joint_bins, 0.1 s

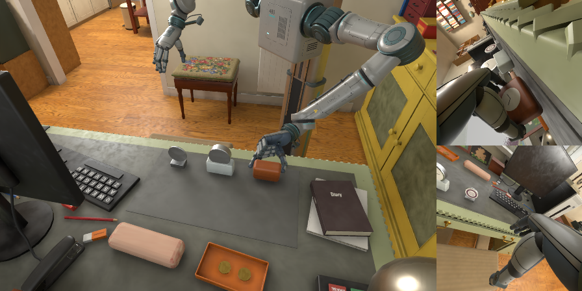R joints 156 -1 13 104 11 -19 -11, 580 -69 982, 0 0 -100, 93 37 0, 93, tips 15 -10 122, 21 103 119, 4 105 123, -13 105 119, -28 101 98. L joints 148 78 -19 120 -63 65 -137, 505 434 809, 67 70 -24, -72 69 0, 53, tips 13 3 122, 16 -98 120, 7 -33 70, -8 -29 65, -17 -31 57. Torso joints 747. Camera 912 853 1410, -37 -65 -66, -86 51 -3

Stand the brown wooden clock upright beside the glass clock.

128 128 128 128 128 128 128 255 128 128 128 128 128 128 128 128 128 128 128 128 128 128 128 127 130 129 129 126 130 125 105 128 128 128 128 128 128 128 128 128 128 128 128 128 128 128 128
